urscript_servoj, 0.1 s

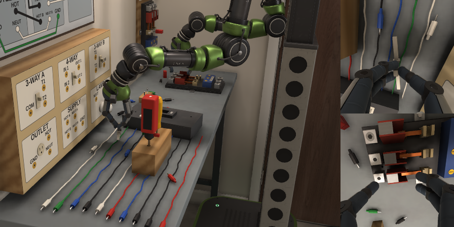R joints -15 -21 118 -11 -60 -161, 379 -156 935, -4 0 -100, -100 1 4, 66, tips 0 -42 145, 12 41 147, -12 41 147. L joints 40 1 94 21 -64 145, 440 477 918, -5 -1 -100, 99 14 -5, 0, tips 0 9 145, 12 -5 146, -12 -9 146. Torso joints 782. Base. Camera -35 1703 1492, 22 -90 -38, -97 -25 4
servoj([-0.2693, -0.3706, 2.0517, -0.1982, -1.0448, -2.8168]) # right
rq_move(121) # right
set_thumb([0.000, -0.042, 0.145]) # right
set_index([0.012, 0.041, 0.147]) # right
set_middle([-0.012, 0.041, 0.147]) # right
servoj([0.6921, 0.0192, 1.6474, 0.3628, -1.1199, 2.5247]) # left
rq_move(255) # left
set_thumb([0.000, 0.009, 0.145]) # left
set_index([0.012, -0.005, 0.146]) # left
set_middle([-0.012, -0.009, 0.146]) # left
set_torso([0.782])
set_base([0.000, 0.000, 0.0000])

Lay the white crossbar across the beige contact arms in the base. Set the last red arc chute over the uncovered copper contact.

servoj([-0.3211, -0.3860, 2.1148, -0.3862, -1.1188, -2.5391]) # right
rq_move(168) # right
set_thumb([0.000, -0.030, 0.145]) # right
set_index([0.012, 0.029, 0.147]) # right
set_middle([-0.012, 0.029, 0.147]) # right
servoj([0.7004, -0.0281, 1.7607, 0.5176, -1.2553, 2.3116]) # left
set_thumb([0.000, 0.004, 0.143]) # left
set_index([0.012, -0.003, 0.146]) # left
set_middle([-0.012, -0.001, 0.143]) # left
